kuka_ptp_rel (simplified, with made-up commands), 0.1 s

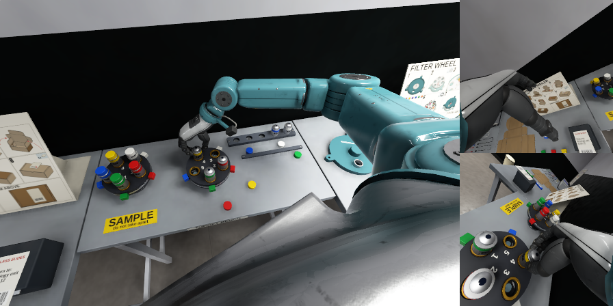R joints 67 45 -78 99 82 -51 -21, 469 -130 117, 0 -1 -100, 37 93 0, 24, tips 15 27 124, 24 66 125, 6 66 125. L joints 108 58 -49 97 80 -112 33, 446 351 528, 0 0 -100, -100 0 0, 96, tips 15 12 123, 21 -106 124, 4 -106 125. Torso joints 393. Base. Head -31 54. Camera 104 -38 590, 51 -31 -81, -52 -85 0

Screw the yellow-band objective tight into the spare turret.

R: PTP_REL {A1 -6.04, A2 -0.86, A3 6.30, A4 3.94, A5 -12.06, A6 -5.00, A7 14.37}
R: GRIP(9.4)
L: PTP_REL {A1 -0.05, A2 0.11, A3 0.04, A4 0.12, A5 0.06, A6 0.02, A7 0.03}
